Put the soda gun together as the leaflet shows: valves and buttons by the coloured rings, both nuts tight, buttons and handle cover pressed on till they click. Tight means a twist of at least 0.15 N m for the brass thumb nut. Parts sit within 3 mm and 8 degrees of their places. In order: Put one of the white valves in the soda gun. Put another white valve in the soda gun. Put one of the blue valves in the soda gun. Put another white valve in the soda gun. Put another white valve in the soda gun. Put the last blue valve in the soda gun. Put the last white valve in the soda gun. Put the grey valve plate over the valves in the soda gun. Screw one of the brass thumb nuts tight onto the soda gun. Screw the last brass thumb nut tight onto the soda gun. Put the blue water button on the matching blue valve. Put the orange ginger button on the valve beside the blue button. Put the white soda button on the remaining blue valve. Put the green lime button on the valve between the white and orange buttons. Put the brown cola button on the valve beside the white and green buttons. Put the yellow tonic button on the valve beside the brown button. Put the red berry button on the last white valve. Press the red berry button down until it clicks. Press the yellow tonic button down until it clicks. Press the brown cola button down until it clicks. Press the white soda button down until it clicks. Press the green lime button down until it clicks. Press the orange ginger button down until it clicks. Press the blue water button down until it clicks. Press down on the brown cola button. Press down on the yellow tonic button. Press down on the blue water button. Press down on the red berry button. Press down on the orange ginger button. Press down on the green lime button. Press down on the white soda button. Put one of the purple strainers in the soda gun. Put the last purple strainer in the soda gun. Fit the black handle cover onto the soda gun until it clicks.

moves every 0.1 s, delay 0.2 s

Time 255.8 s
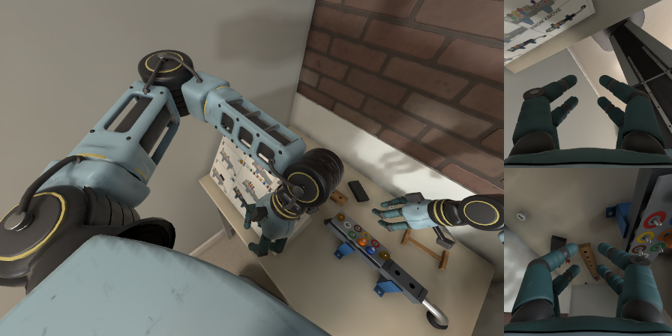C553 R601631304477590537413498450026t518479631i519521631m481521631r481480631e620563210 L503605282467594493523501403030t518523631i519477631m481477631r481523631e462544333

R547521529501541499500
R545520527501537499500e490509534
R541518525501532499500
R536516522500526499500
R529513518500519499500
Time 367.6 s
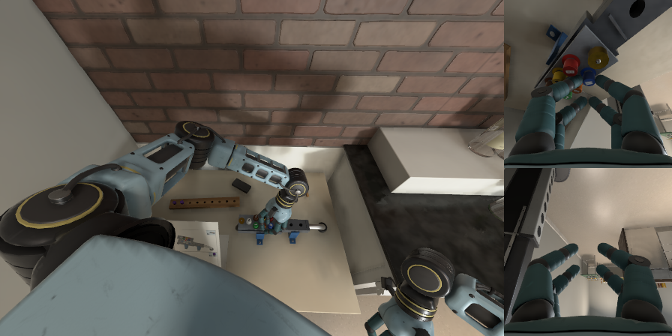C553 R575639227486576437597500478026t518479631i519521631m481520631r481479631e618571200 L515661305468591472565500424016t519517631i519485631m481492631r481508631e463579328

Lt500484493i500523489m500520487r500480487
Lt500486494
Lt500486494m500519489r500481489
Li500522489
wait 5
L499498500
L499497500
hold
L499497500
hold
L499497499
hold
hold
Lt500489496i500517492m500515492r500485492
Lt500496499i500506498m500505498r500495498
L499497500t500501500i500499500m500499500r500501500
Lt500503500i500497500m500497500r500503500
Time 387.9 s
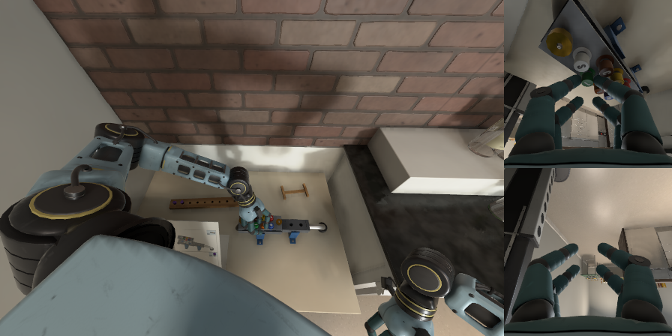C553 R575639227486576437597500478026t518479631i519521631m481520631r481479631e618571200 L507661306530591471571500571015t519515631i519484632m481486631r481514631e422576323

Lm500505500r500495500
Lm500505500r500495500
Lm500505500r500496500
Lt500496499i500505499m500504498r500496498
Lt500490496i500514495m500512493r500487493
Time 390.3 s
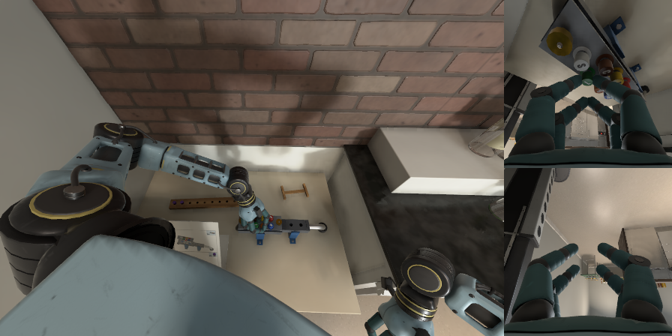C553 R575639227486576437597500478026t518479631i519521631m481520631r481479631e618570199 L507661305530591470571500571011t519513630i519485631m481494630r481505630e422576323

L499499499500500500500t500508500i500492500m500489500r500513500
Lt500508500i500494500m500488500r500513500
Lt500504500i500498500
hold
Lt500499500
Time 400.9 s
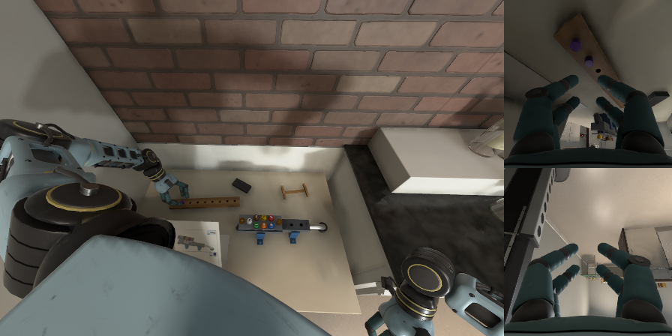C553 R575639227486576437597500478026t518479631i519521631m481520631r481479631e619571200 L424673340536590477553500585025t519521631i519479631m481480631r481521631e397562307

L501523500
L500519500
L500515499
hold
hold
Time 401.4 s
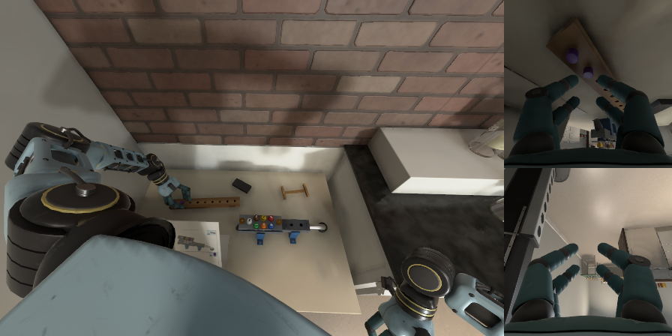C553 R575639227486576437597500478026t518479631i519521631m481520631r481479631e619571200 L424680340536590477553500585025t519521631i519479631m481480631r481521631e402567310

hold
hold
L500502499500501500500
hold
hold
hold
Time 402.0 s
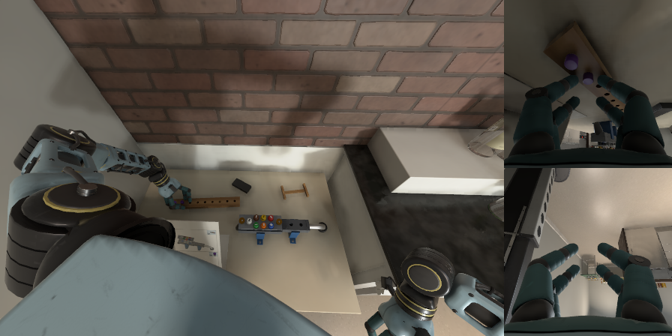C553 R575639227486576437597500478026t518479631i519521631m481520631r481479631e619571200 L424682341536591478553500585025t519521631i519479631m481480631r481521631e402568311

Lt500495500i500505500m500505500r500495500
hold
Lt500495500m500505500
Lt500495500i500505500m500505500r500495500
Lt500495500i500505500m500505500r500495500
Lt500495500i500505500m500505500
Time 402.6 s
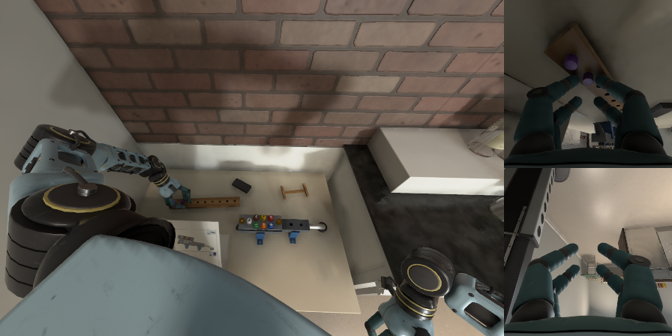C553 R575639227486576437597500478026t518479631i519521631m481520631r481479631e618571200 L424682341536591478554500584021t519517631i519481631m481483631r481517631e402568312

L501502499t500494500i500506500m500505500r500495500
Lt500500499m500505500r500495500
Li500507499m500505500r500495500
Li500507499m500505500r500495500
Lr500496500
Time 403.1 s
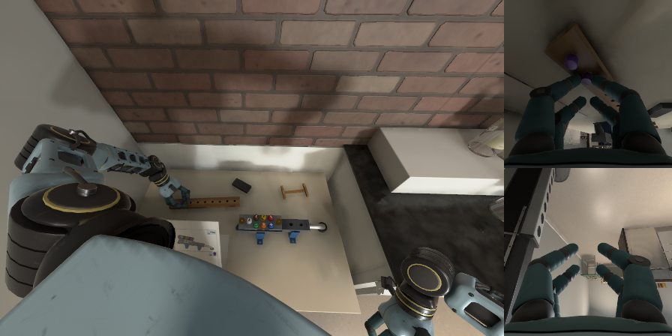C553 R575639227486576437597500478026t518479631i519521631m481520631r481479631e618571200 L424682341535591477554500584013t518512632i519483632m481491631r481510631e402568312

Lt500500501
Li500506500
hold
Lt500498499i500503498m500504498r500496498
Lt500495497i500508496m500509496r500491496
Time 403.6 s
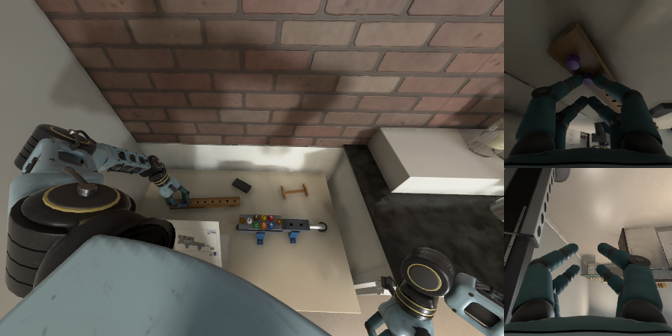C553 R575639228486576437597500478026t518479631i519521631m481520631r481479631e619571200 L424682341535591477554500584013t518514631i519485632m481493632r481507632e402568312

Lt500492497i500512495m500512495r500488495
Lt500494498i500511496r500489495
Lm500511495
hold
hold
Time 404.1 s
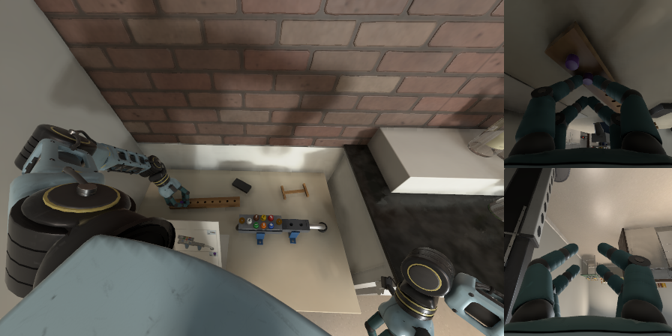C553 R575639227486576437597500478026t518479631i519521631m481520631r481479631e619571200 L424682341535591477554500584010t518513631i519486631m481494632r481506631e403568312

L501493499
L502485499
L507472498i500509497m500509495r500491495
L516463496500499500500t500497499i500505499m500506497r500494497
L535461493
L554464490500498500500
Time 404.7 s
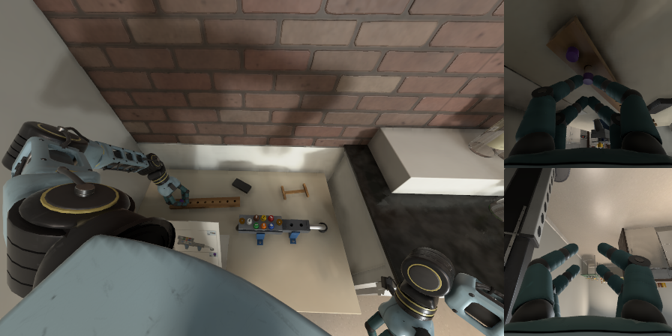C553 R575639227486576437597500478026t518479631i519521631m481520631r481479631e619571199 L425678340536591477554500584010t518513631i519487631m481494631r481506631e401566310

L570470487500498500500i500507498m500508497r500492497
L580475486500497499500t500496498i500509497m500509496
L584478485500496499500t500495498m500510496r500490496
L586479485500496499500t500497499i500506498m500507497r500493497
L587480484500496499500t500496499i500506498
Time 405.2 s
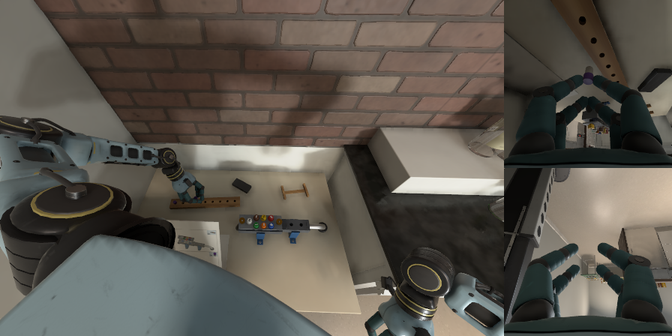C553 R575639227486576437597500478026t518479631i519521631m481520631r481479631e619571200 L444666337535591478552500586011t518513631i519487631m481494631r481506631e397559307

L587480484500496499500t500497499
L587480484500496499500i500505498m500506497r500494497
L587480484500495499500e537514531
L587480484e543516532
L587482483500496500500e550515533
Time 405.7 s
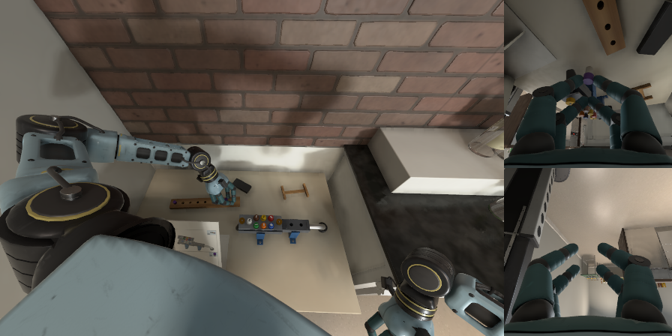C553 R575639227486576437597500478026t518479631i519521631m481520631r481479631e619571200 L481658331537591480547500588011t518514631i519487631m481494631r481506631e403563313

L586485480500497500500e556517531
L585489477500497500500t500496499i500507498m500508497r500492497e562517528
L582496473t500495498i500508497m500509496r500491496
L577502470t500494498m500510496r500490496
L568506467500499499500i500509496m500511495
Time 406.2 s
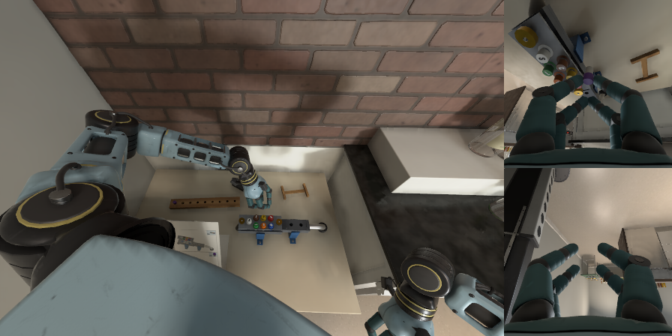C553 R575639227486576437597500478026t518479631i519521631m481520631r481479631e618571200 L515653323537591482543500590011t518514631i519487631m481494631r481506631e422569326

L556508467t500493498i500510496r500489495
L542507471
L529505476
L516503485
Lt500495498i500508497m500509496r500491496
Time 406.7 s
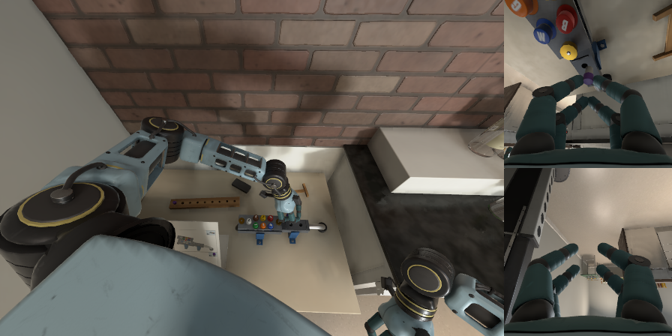C553 R574639227486576437597500478026t518479631i519521631m481520631r481479631e618571200 L538655312538591482542500591010t518513631i519487631m481494631r481506631e445577329

Lt500497498i500505498m500506497r500494497
L499500499t500497499i500504499
L499500499
hold
L499501499
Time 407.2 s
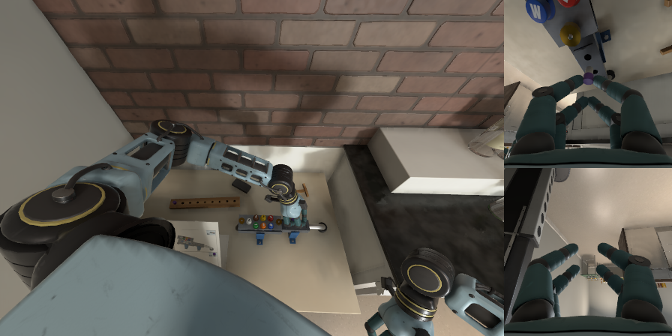C553 R575639227486576437597500478026t518479631i519521631m481520631r481479631e618571200 L541655309538591482542500591011t518514631i519487631m481494631r481506631e449579329

L499505500497500501500
L499511501495500503500
L499515501492500504500e511503499
L499517501492500505500e512505498
L499518500
L499518500496500502500
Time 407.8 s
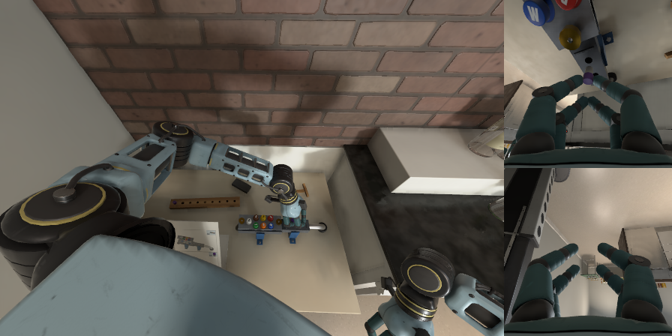C553 R575639227486576437597500478026t518479631i519521631m481520631r481479631e618571200 L541658309536591478542505591011t518513631i519486631m481494631r481506631e451580329

L499517499
L498514499
hold
L499504499
hold
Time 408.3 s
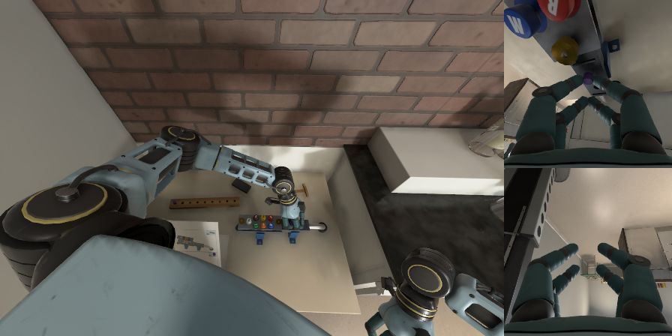C553 R575639227486576437597500478026t518479631i519521631m481520631r481479631e618570200 L541665309533590473542512590011t518513631i519486631m481494631r481506631e454583327

Li500507497m500507497r500493497
Lt501497499i500509497m500508497r500492497
Lt501496499i500510496m500509496r500491496
Lt500497499i500508497m500507497r500493497
Lt500499500i500502499m500502499r500498499
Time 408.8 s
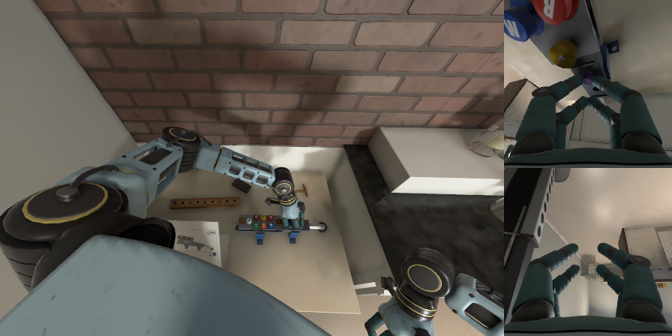C553 R575639227486576437597500478026t518479631i519521631m481520631r481479631e618571200 L542665310533590473542511590010t518513630i519486631m481494631r481506631e454583327

Lt500501500i500499500m500499500r500501500
Lt500504500i500497500m500497500r500503500
Lt500506501i500495500m500495500r500505500
Lt500512501i500492499m500487499r500513499
Lt501513502i500494500m500488500r500512500
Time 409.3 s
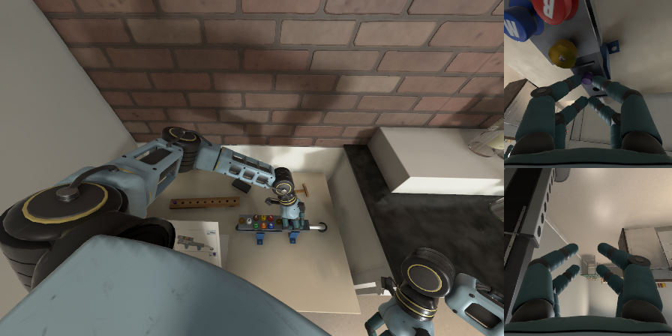C553 R575639227486576437597500478026t518479631i519521631m481520631r481479631e618571200 L542666309533590473542511590013t518513630i519484632m481493632r481508631e454583327

Lt501514502i500499500
Lt501513502r500504500
Lt501513502
L499502501500500500500t500513502
hold
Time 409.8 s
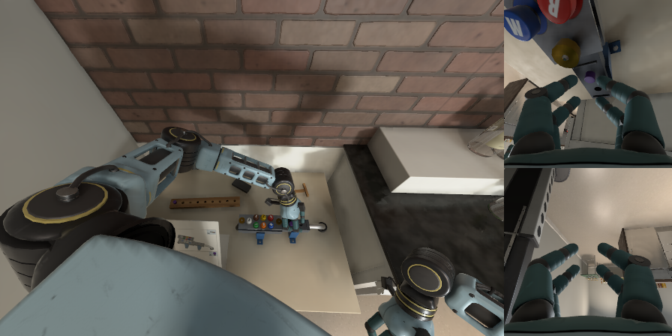C553 R575639227486576437597500478026t518479631i519521631m481520631r481479631e618571200 L542665309533590473542512590025t519520630i519479631m481480631r481520631e454583328

Lt500512503
L500502501
L500500501
L500493501
L498483500500501499500t500495500
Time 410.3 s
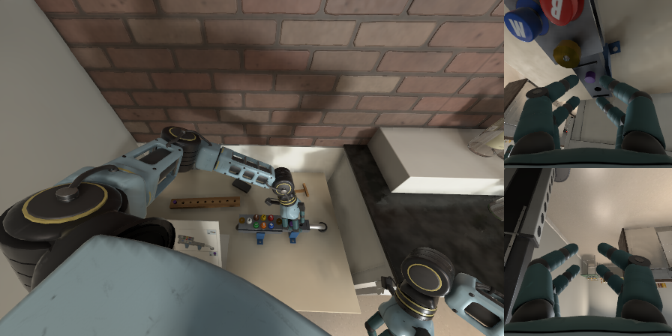C553 R575639228486576437597500478026t518479631i519521631m481520631r481479631e619571200 L541665309533591473542511590028t519523630i519479631m481480631r481521631e454583328

L487472501500503499500t500489499
L475467503500506499500t500489499
L457467507500510499500
L442472511500514498500t500497499
L429478515500518498500
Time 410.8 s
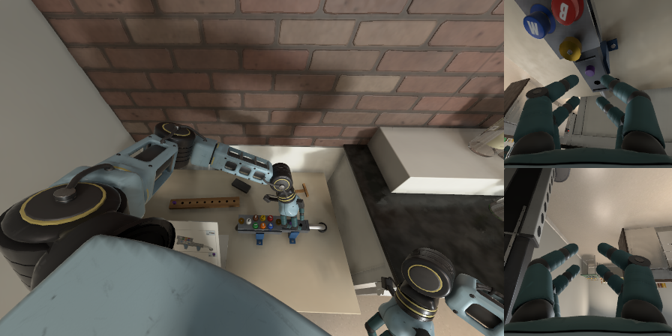C553 R574639227486576437597500478026t518479631i519521631m481520631r481479631e618570199 L539660309533590473543511590029t519525632i519479631m481480631r481521631e449579328

L421483516500521497500
L416489516501524497500
L414495516501526497500
L414503516501527498500
L415510516500528498500
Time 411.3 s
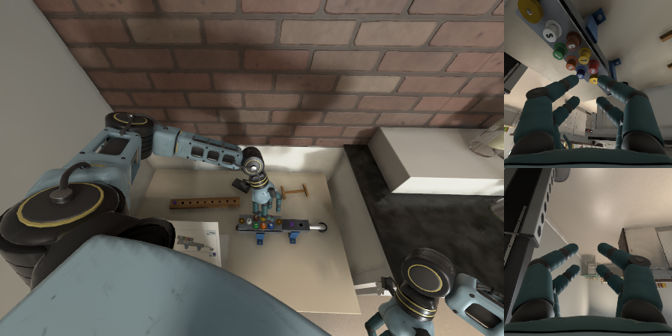C553 R575639227486576437597500478026t518479631i519521631m481520631r481479631e618570199 L513650315529590467563508577025t519520631i519479631m481480631r481521631e427571327

L417516516501529498500
L417519516501529498500
L417521516501529498500
L417522516501529498500
L416522517501528498500
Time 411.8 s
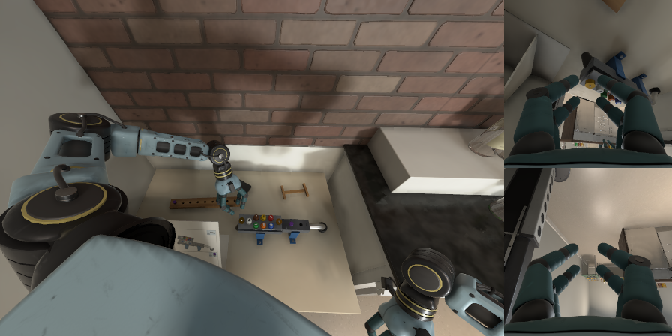C553 R575639227486576437597500478026t518479631i519521631m481520631r481479631e619570200 L484653321520589460585505553025t519520631i519479631m481480631r481521631e410566319

L416522517502528499500
L416522518502526499500e490494491
L416523517502525499500e494496495
L419522517502523500500
L424521516502520500500
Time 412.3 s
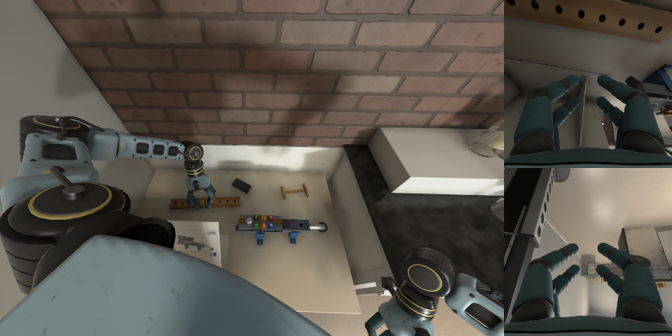C553 R575639227486576437597500478026t518479631i519521631m481520631r481479631e619571200 L449662329506590456599501514025t519520631i519479631m481480631r481521631e403564313

L433518514502516500500
L443515512501513500500
L455512509501509501500
L466508507501507501500
L479505504
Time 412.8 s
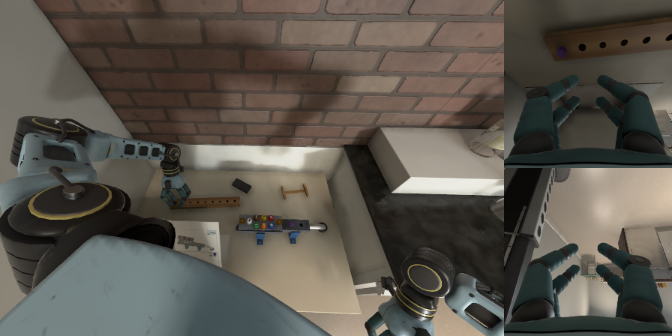C553 R575639227486576437597500478026t518479631i519521631m481520631r481479631e619571200 L423670335497590457600499491025t519520631i519479631m481480631r481521631e402564312

hold
hold
hold
hold
hold
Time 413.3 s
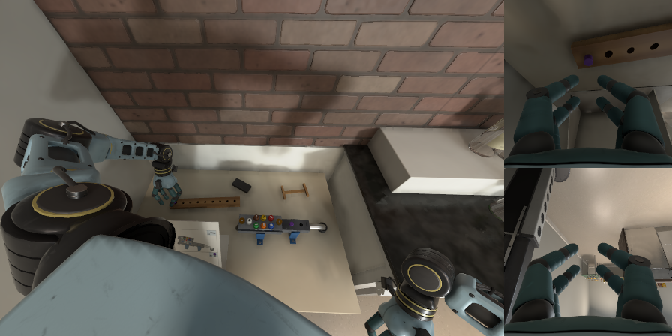C553 R575639227486576437597500478026t518479631i519521631m481520631r481479631e619571200 L412673338493591458599500483025t519520631i519479631m481480631r481521631e403565312

hold
hold
L501499499
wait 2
L501509499
L502518500
L501523500
L501523500
L501519499
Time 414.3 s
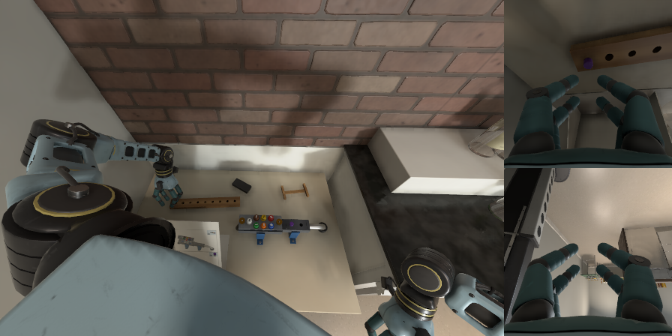C553 R575639227486576437597500478026t518479631i519521631m481520631r481479631e619571200 L412676338493590458599500483025t519520631i519479631m481480631r481521631e404567313

L500515499
hold
L500504499
hold
hold
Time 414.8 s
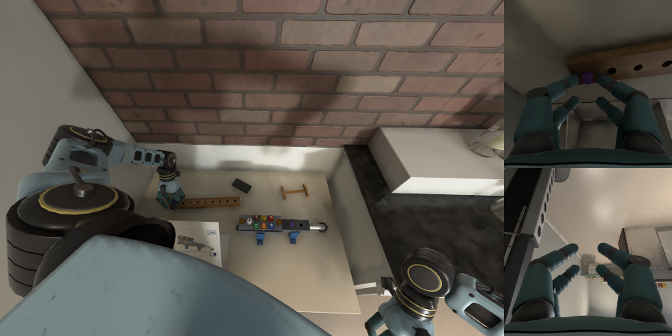C553 R575639227486576437597500478026t518479631i519521631m481520631r481479631e619571200 L412682339493590458599500483024t519520631i519480631m481480631r481521631e408572315

hold
Lt500496501i500505500m500506500r500495500
hold
Lt500495500m500506500r500495500
Lt500494500i500505500m500506500r500495500
Lt500494500i500505500m500506500r500495500
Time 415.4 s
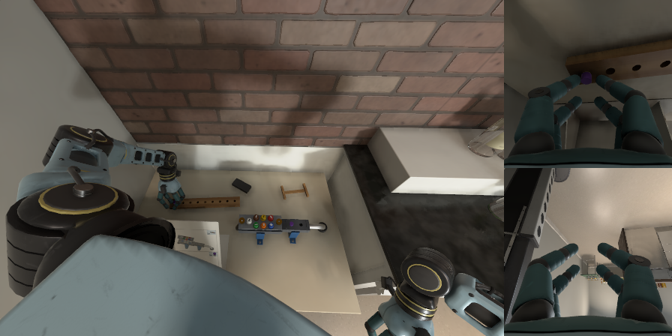C553 R575639227486576437597500478026t518479631i519521631m481520631r481479631e618571200 L412682339493591458599500483019t518518632i519483631m481484632r481517631e408572316

Lt500494500i500501500m500506500r500495500
Lt500494500m500506500r500495500
Lt500499499m500506499r500495500
Lr500495500
Lm500503500r500495500
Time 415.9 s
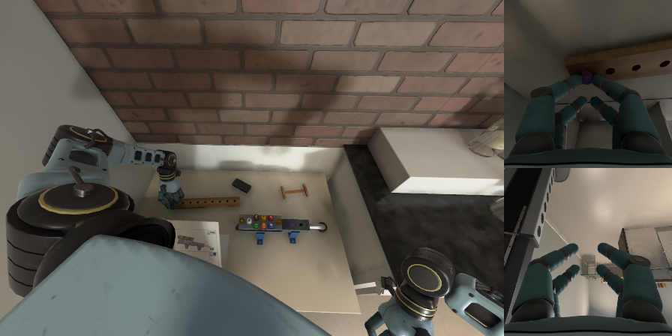C553 R575639227486576437597500478026t518479631i519521631m481520631r481479631e618571200 L412682339493591459599500483012t518512632i519484632m481492632r481510631e408572316

Lt501496499i500504499m500503499r500497499
Lt501492498i500508498m500508496r500493496
Lt500491497i500510497m500510495r500491495
hold
Li500510496
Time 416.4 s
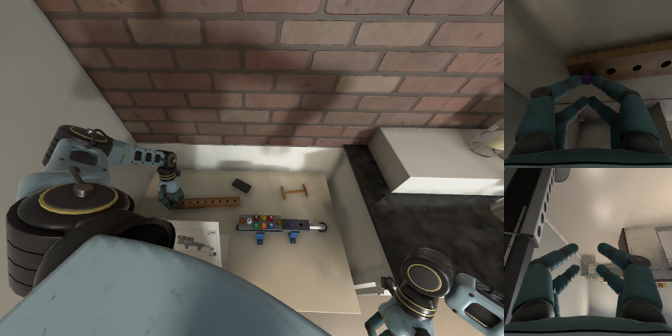C553 R575639227486576437597500478026t518479631i519521631m481520631r481479631e619571200 L412682339493591459599500483011t518512631i519485631m481494631r481507631e408572316

hold
hold
L500494498
L500486498
L505474498500498500500t500495498i500509497m500507496r500494497
L513466498500496500500t500497499i500506498m500504498r500497498
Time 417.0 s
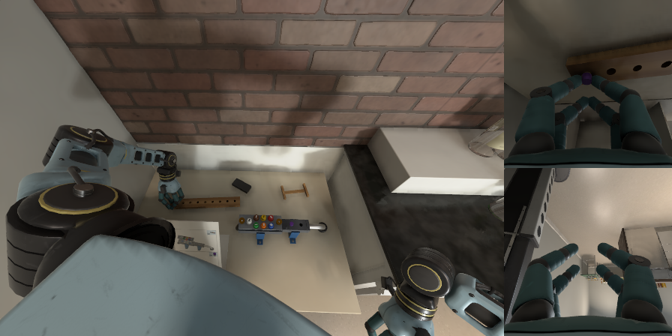C553 R575639227486576437597500478026t518479631i519521631m481520631r481479631e619571200 L412682339493591458599500483010t518511631i519485631m481495631r481507631e408572315

L529465497500493500500i500505498
L546468495500490500500t500496499i500506498m500505498r500495498
L562474494500487500500t500495499i500508498m500506498
L572480494500484500500t500494498i500509497m500507497r500493497
L577484494499482499500i500510497m500508497r500492497
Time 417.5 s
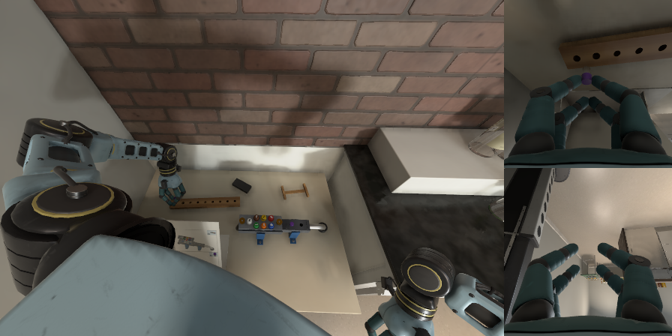C553 R575639227486576437597500478026t518479631i519521631m481520631r481479631e619571200 L417673338494591459599500487011t518511631i519485631m481495631r481508630e403565313

L579486494499480499500t500493497i500511496m500509496r500491496
L578487493499479499500
L578487493500478499500e518504515
L577488493500477499500m500508496
L577488494500477499500
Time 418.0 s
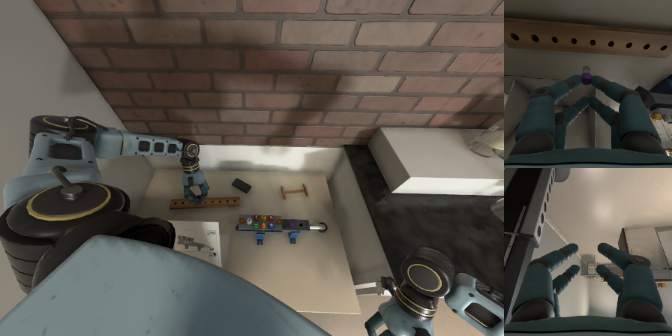C553 R575639227486576437597500478026t518479631i519521631m481520631r481479631e619571200 L445665336504591458600500509010t518511631i519485631m481496631r481507631e406565316

L577488494500476500500
L577487494500476500500
L576487494500475500500
L576487494500476499500
L576488492500476499500
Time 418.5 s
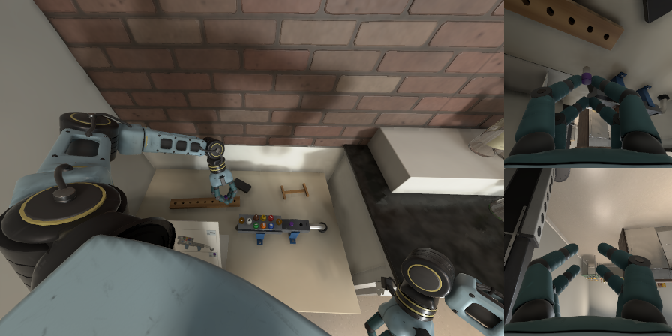C553 R575639227486576437597500478026t518479631i519521631m481520631r481479631e619570200 L476661334516591461592500539010t518511631i519485631m481496631r481507631e415568322

L576490489500476499500
L575491483500476499500e539507514
L574493477500477499500
L572495470500478499500
L569496465500480499500
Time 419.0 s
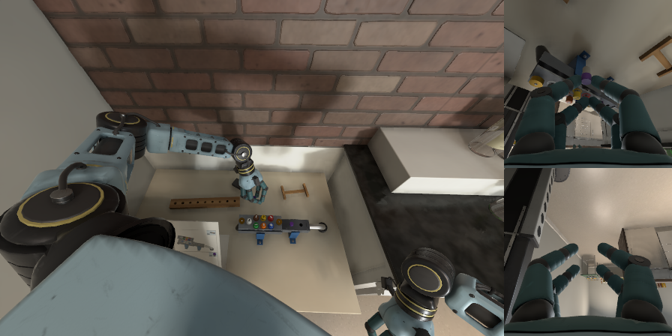C553 R575639227486576437597500478026t518479631i519521631m481520631r481479631e618570200 L508656331528591469573500568010t518511631i519485631m481496631r481507631e428571327

L566498462500481499500
L562498462500483499500
L555499465500486499500
L547499470500489499500
L536499476501492500500
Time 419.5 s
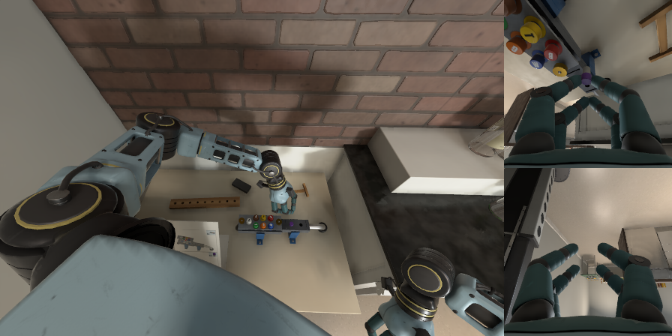C553 R575639227486576437597500478026t518479631i519521631m481520631r481479631e618570200 L533655320535591477554500584010t518511631i519485631m481496631r481507631e445575330

L527499481e528503497
L516499488500497500500t500495499i500509497m500507497r500493497e518501498
Lt500497499i500506498m500504498r500496498e510500499
L502500498500499499500m500503498
hold
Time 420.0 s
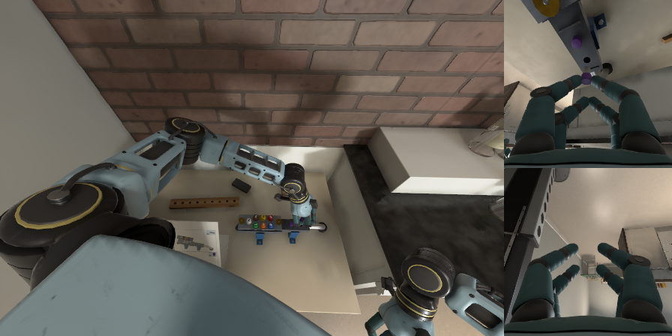C553 R575639227486576437597500478026t518479631i519521631m481520631r481479631e618570200 L550655309538591482543500590010t518511631i519485631m481496631r481508631e458577329

hold
hold
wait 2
L498499499
L497499499
hold
